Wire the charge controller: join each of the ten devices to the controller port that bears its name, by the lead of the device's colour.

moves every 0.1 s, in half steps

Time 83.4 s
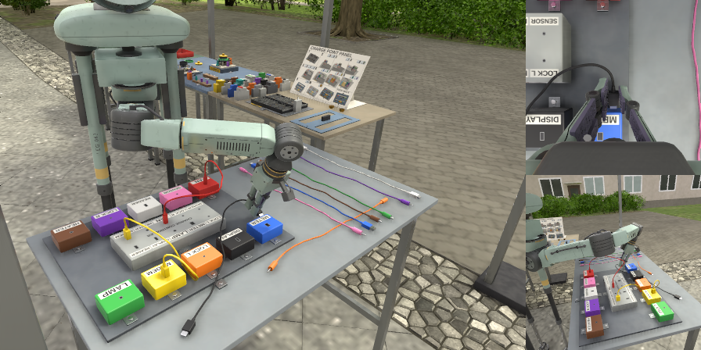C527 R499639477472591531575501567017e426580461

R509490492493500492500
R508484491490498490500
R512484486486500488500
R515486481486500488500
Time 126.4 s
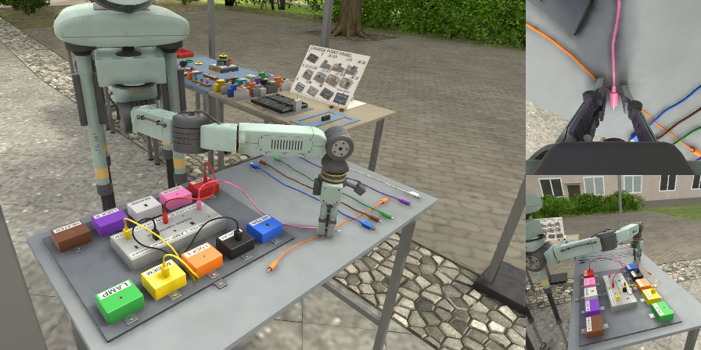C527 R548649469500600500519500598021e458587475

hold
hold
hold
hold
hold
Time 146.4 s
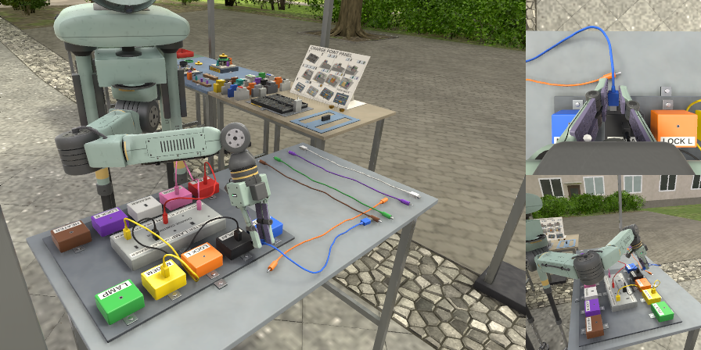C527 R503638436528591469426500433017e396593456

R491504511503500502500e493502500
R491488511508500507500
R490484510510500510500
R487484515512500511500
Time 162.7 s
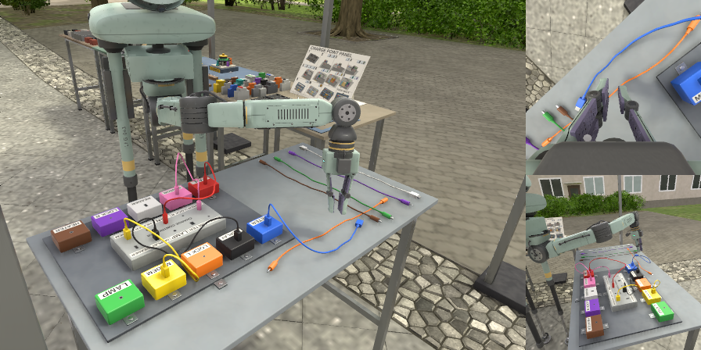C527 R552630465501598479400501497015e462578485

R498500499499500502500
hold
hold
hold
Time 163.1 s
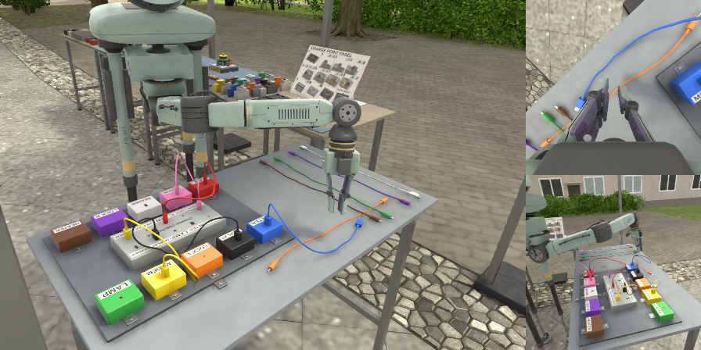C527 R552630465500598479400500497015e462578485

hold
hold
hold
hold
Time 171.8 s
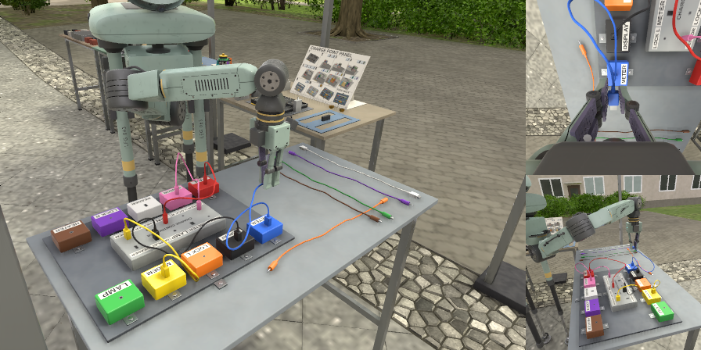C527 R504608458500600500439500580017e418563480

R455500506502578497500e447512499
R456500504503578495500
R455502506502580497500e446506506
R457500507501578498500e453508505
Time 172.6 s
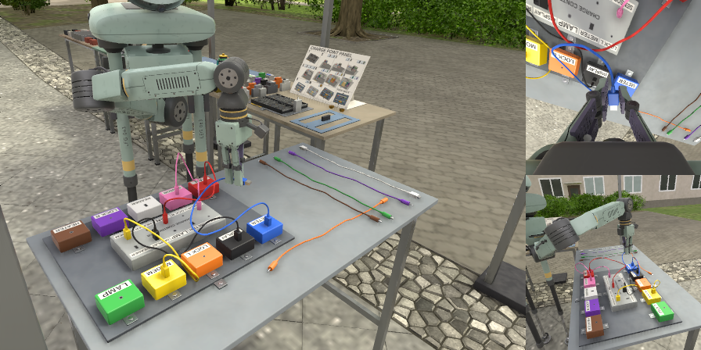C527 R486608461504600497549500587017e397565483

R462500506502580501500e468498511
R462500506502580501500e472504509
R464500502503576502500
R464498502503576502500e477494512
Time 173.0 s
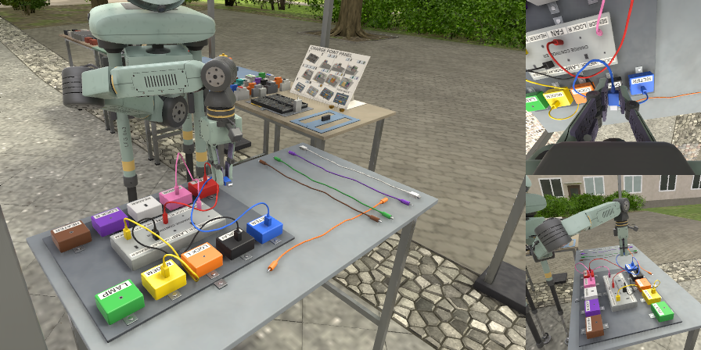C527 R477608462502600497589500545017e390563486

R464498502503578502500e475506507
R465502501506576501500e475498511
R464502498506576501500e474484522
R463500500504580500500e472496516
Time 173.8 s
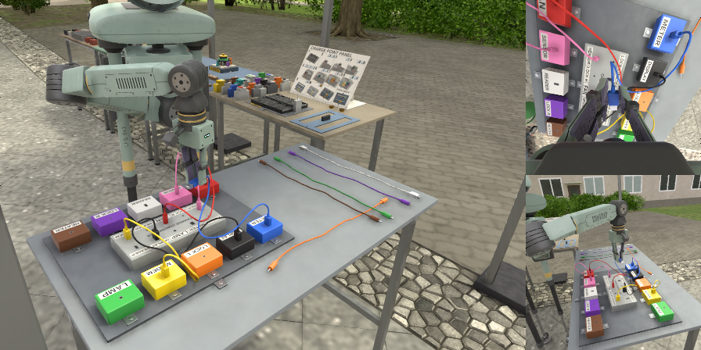C527 R462611461504600505578500438017e377565492

R481580496520536482500
R490580497517514482500
R498560499512502486500
R500536500507500492500
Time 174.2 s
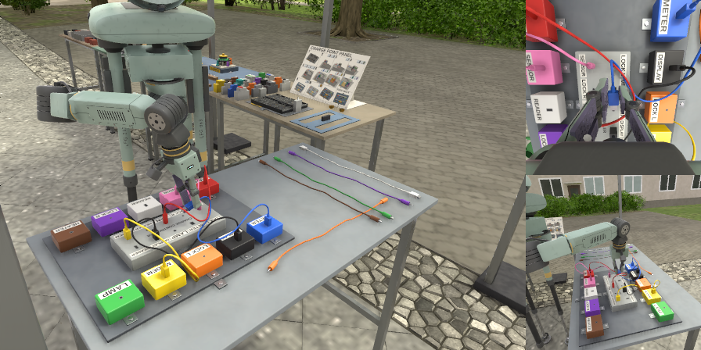C527 R459627461518597517567500426017e369578493

R498520499503500495500
R498512499
R500506500
hold
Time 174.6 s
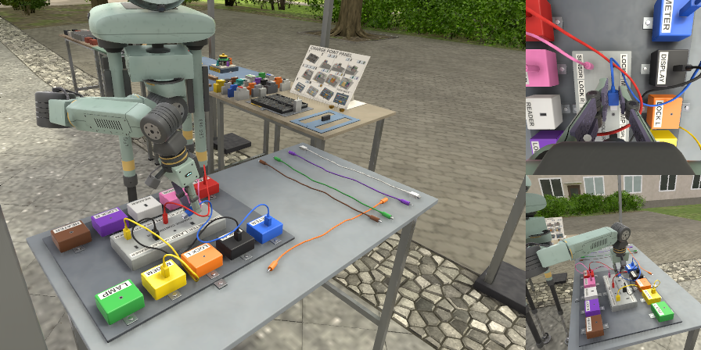C527 R459630461520596518567500425017e367580493

hold
hold
R500500500500500500507
hold
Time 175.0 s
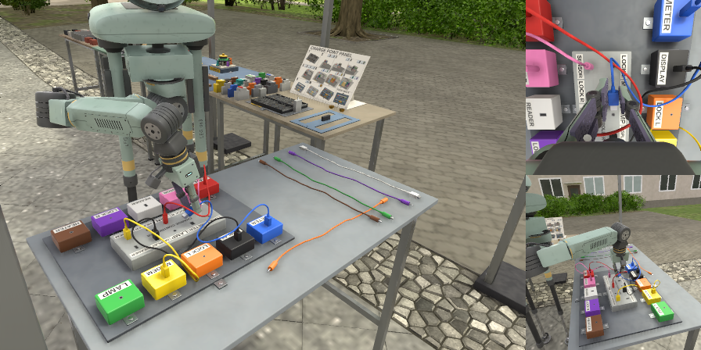C527 R459630461520596518567500426017e367580493

hold
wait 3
R500484500498500503500
R502462501494500506500
R510430503489500512500
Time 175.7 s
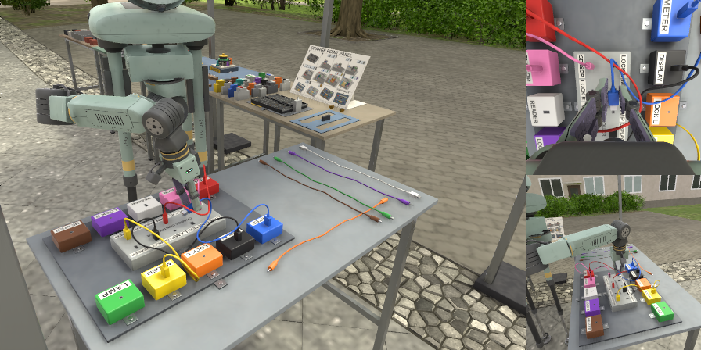C527 R459627461518597516567500426017e368577493

R523410509486500517500
R558422520488498516500e565446480
R594450529492500509500e585484457
R614478534498500503500e592496454
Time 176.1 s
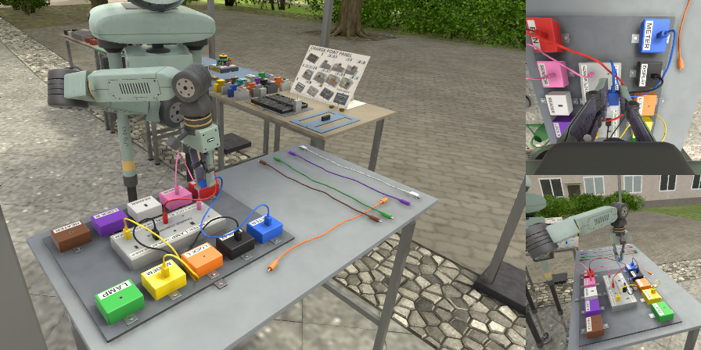C527 R471611465508599508567500426017e382566489

R620494537501500498500
R623500539502500497500e597500464
R621502538e601522461
R621506538503500495500e603522470
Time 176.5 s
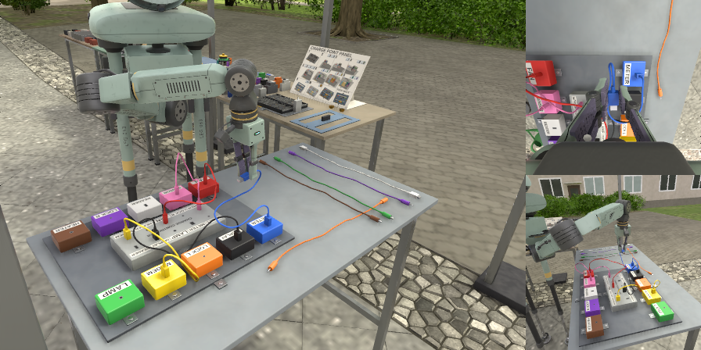C527 R497610473508599509567501426017e404567480

R613516536505500491500e592516481
R591548527511500485500e555540481
R560584516516500480500e510566478
R528602504521500475500e473578480
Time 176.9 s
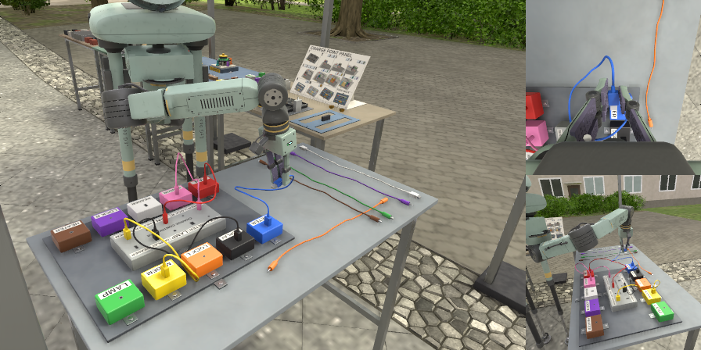C527 R517620479517597516567501426017e417575476

R504598498518500476500
R491582495515500481500
R487562490512500486500
R486532488
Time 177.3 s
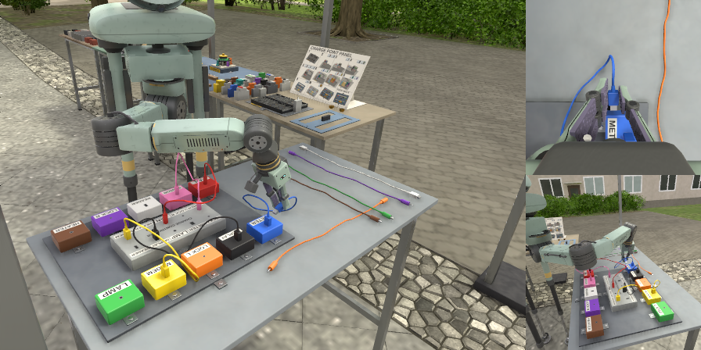C527 R517638478530591528567501426017e409590473

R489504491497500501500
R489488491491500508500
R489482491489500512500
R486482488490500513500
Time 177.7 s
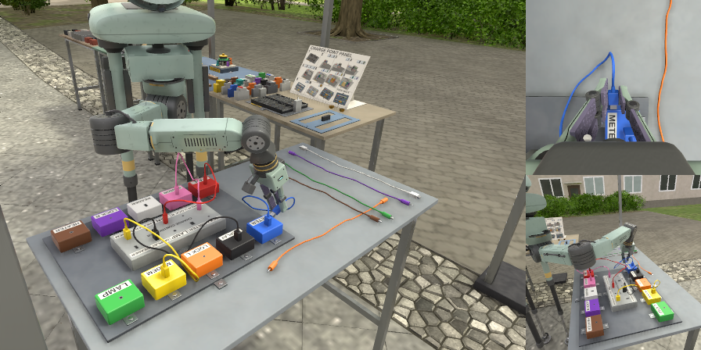C527 R515637477527593524567500426018e409587474

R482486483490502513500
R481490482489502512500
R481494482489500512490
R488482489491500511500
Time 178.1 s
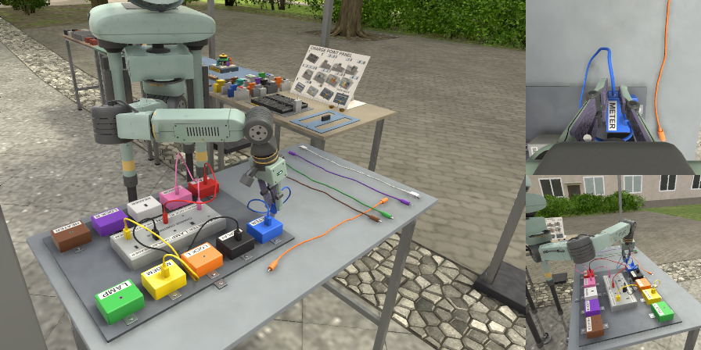C527 R512634474520596518567500426018e410582475

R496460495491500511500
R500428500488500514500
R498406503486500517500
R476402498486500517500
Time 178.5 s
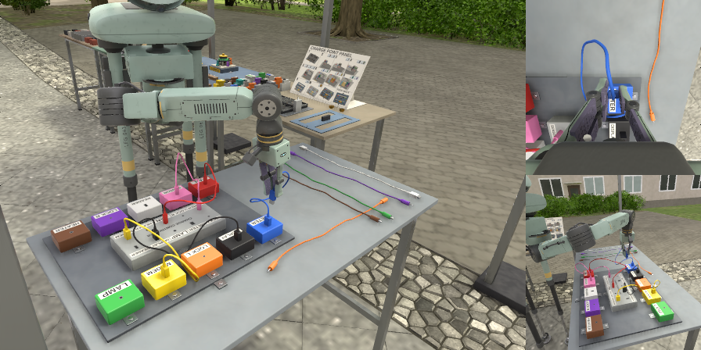C527 R511620473510599509567500426017e415570478

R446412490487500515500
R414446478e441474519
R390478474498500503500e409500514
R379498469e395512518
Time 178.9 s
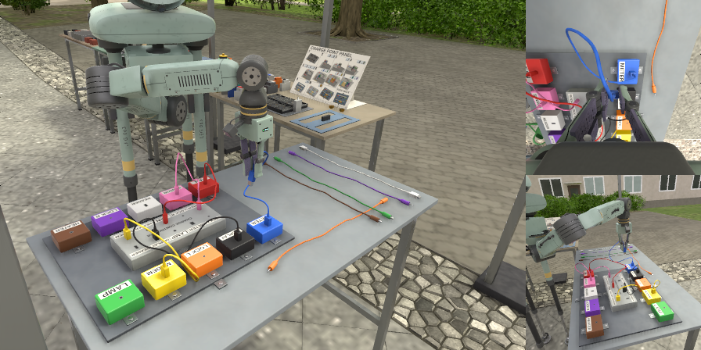C527 R494608470504600503567499426017e404562482

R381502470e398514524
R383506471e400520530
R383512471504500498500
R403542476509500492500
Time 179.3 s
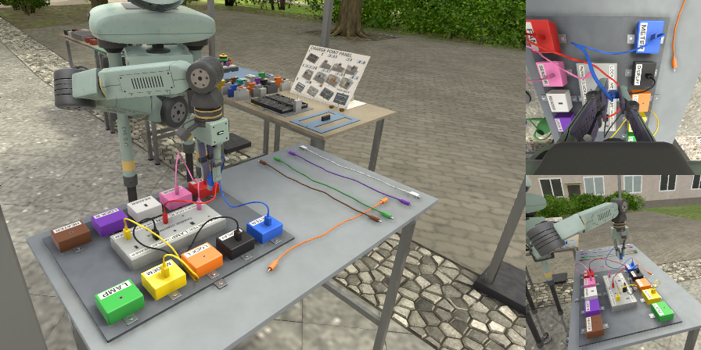C527 R469609463505600503567499426017e382567489

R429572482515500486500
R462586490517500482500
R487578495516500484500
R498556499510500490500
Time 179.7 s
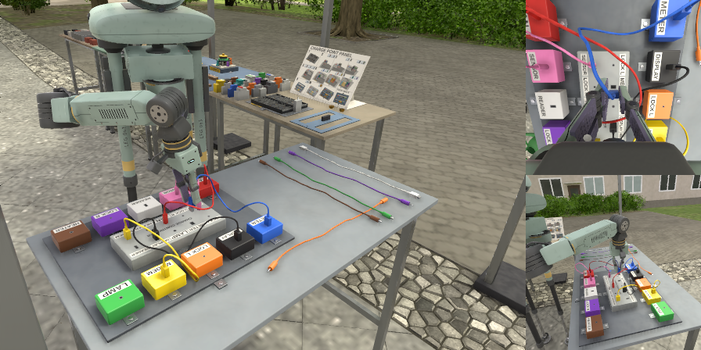C527 R459625461516597515567500426017e369582491

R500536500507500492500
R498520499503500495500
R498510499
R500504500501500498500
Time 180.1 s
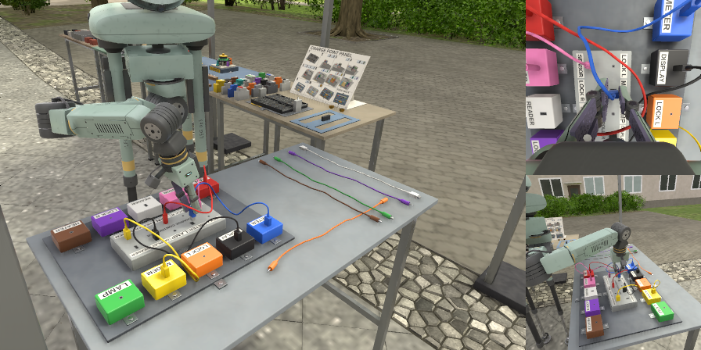C527 R459630461520596518567500426017e368587491

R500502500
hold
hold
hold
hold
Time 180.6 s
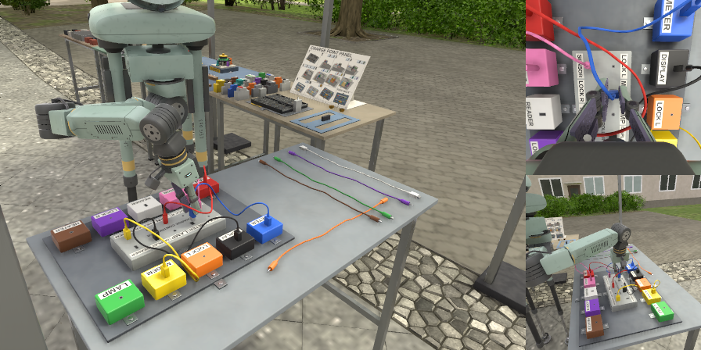C527 R459630461521596519567500426017e367587491

R497502498504500498500
R495504497506500494500
R494506494507500492500
R496506495506500494500
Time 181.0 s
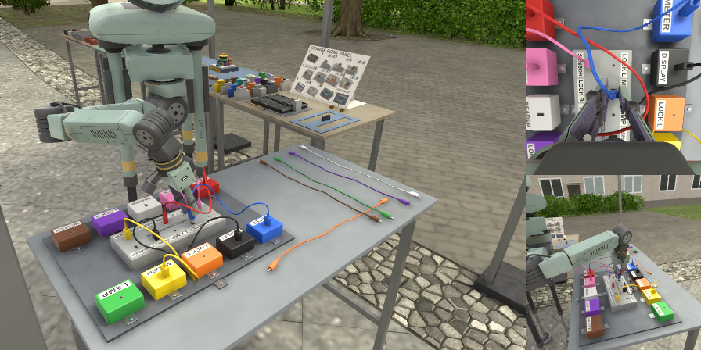C527 R458631460525594522567500426017e366590492

R498508499
R502510501
R502512501e497510501
R500512500e498516499
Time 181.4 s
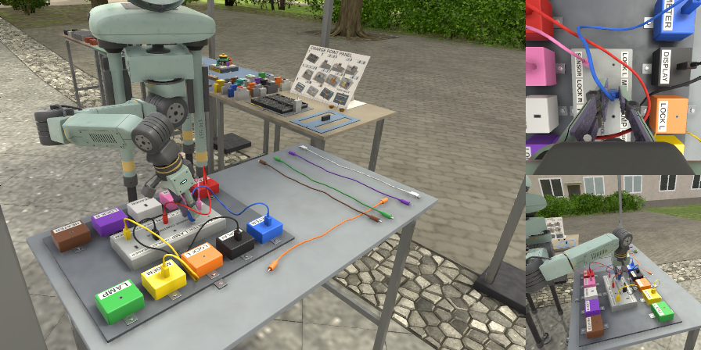C527 R458633460525594523567500426017e366591492

R500512500e497510501
R500516500e497510501
R500520500e497512501
R500520500
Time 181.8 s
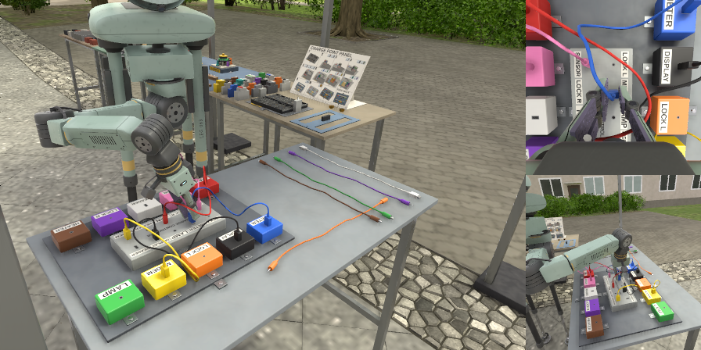C527 R458634460526594523567500426017e366593491

R500524500
R500524500
R498522499
R498522499
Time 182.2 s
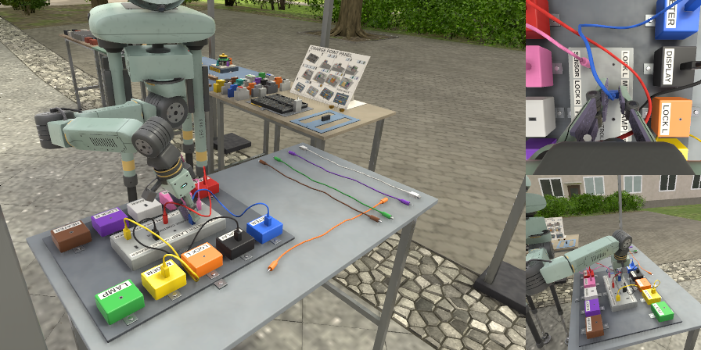C527 R458636460526594523567500426017e366594491

R498524499
R498526499
R498530499
R498532499
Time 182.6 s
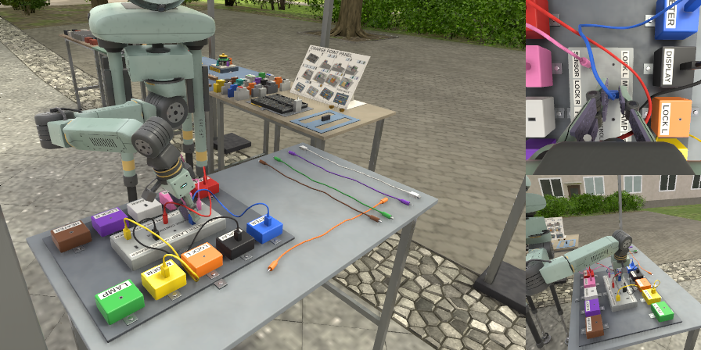C527 R458636460526594523567499426017e366594491

R498502499
hold
hold
R498502499
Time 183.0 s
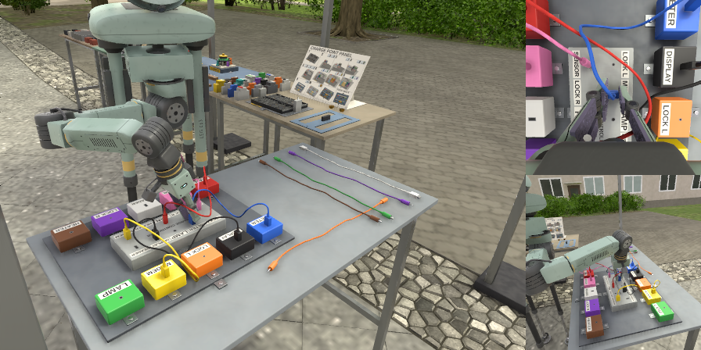C527 R458636460526594523567500426017e366594491

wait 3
R498500499
hold
hold
R497500501499500502510
hold
hold
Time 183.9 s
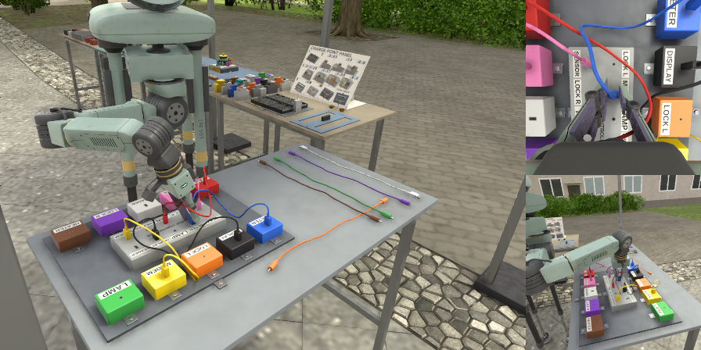C527 R458636460525594523567500426021e366593492

R500500500500500500500
hold
hold
R503496502502500497500
R509488508509500489500
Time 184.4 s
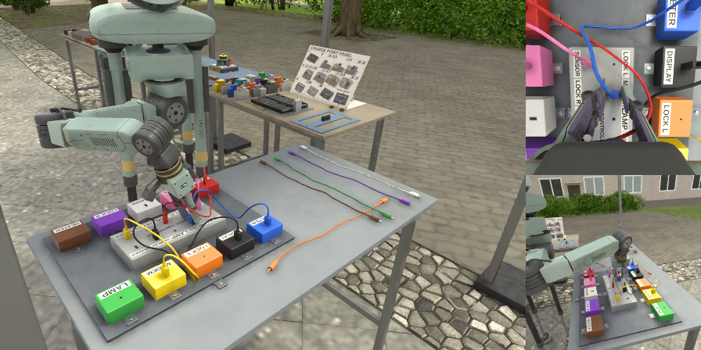C527 R458635460526594523567500426027e366594492

R515478513514500483500
R518466517519500479500
R518450517517500482500
R513434510509500492500
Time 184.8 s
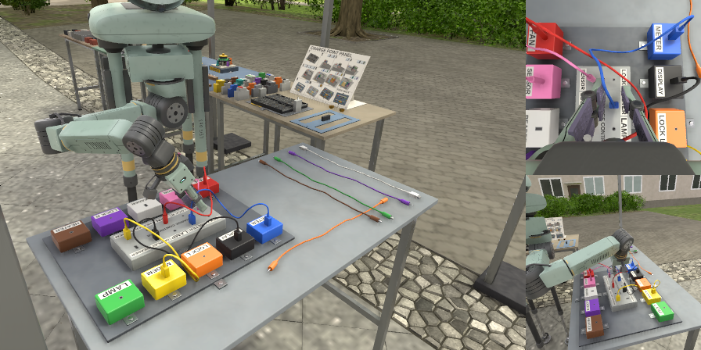C527 R461628463538586534567500426027e365597492

R498428496500500500500
R476438477492500509500
R458450462487500515500
R450466455484500516500
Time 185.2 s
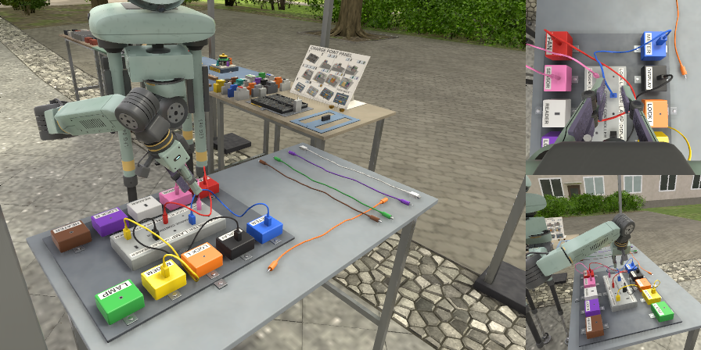C527 R457614459533589530567500426027e367587492

R454478460487500515500
R466486471491500511500
R482492483494500506500
hold
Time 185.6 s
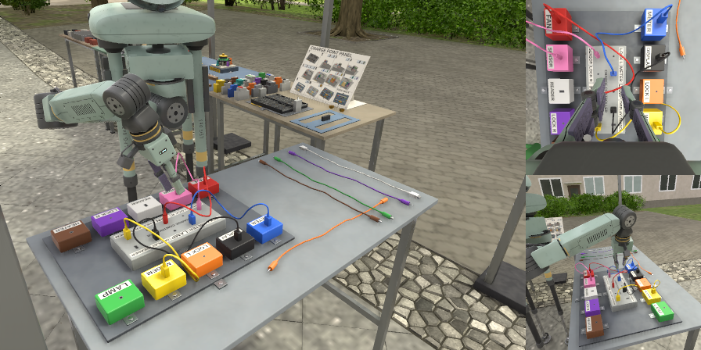C527 R450611453526594524567500426027e367581493

R497500498499500502500
hold
R500500500499500502500
hold
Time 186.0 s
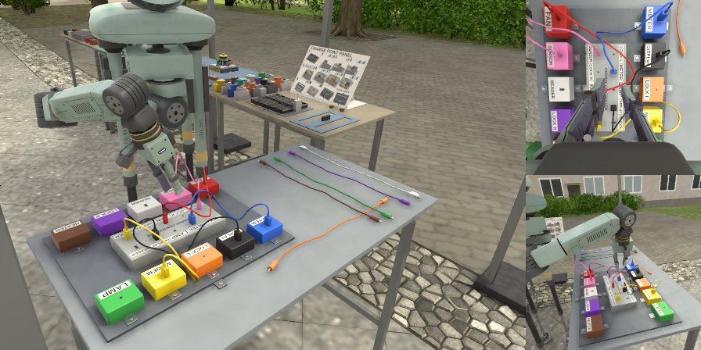C527 R449611452525594523567500426027e367581493

hold
R500486500498500503497e502482504
R502466504494496506500e508450509
R512444523489480512500e520434509
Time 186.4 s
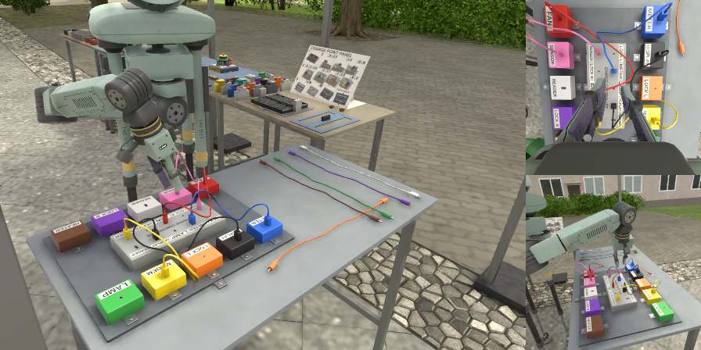C527 R449607452523595521568500426024e368576494

R520436546485462514500
R529454565483444513500
R533476579485430510500
R534492585487424506500
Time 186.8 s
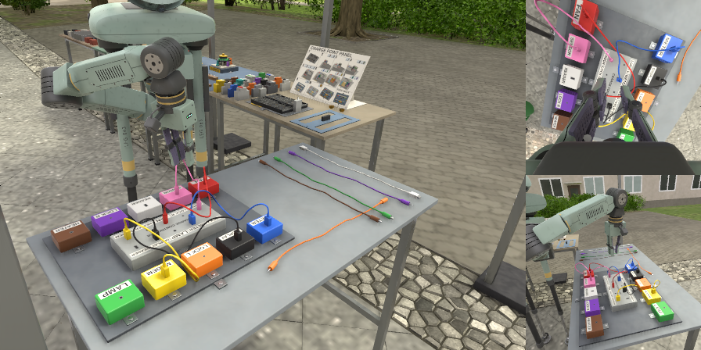C527 R455597466507599515591500458024e374566494

R534496585487426502500
R534496585487426502500
R533496584488426500500
R532496581488424497500
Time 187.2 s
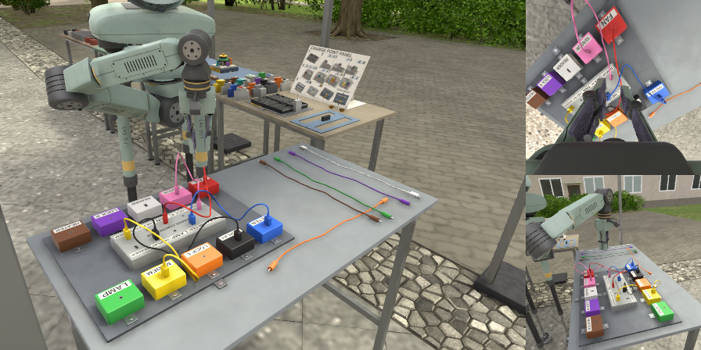C527 R462596484499600506599500513024e379566491

R534498582489424496500e519486495
R534498582490424494500
R532496581492424493500
R533496579495424493500
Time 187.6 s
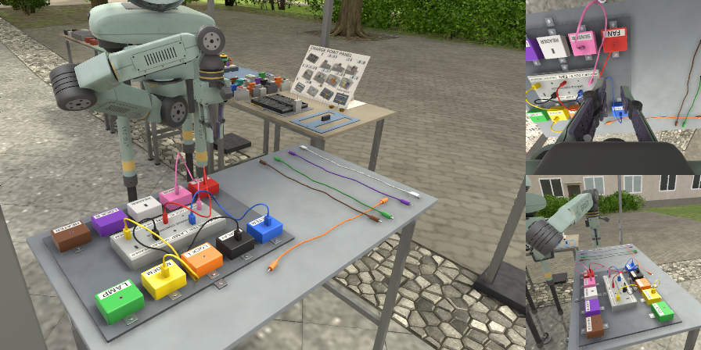C527 R469596502502600496576501565024e384565488

R536498578495424493500
R536498578498424492500
R536498578500424493500e557506477
R538498578501424494500e556492486
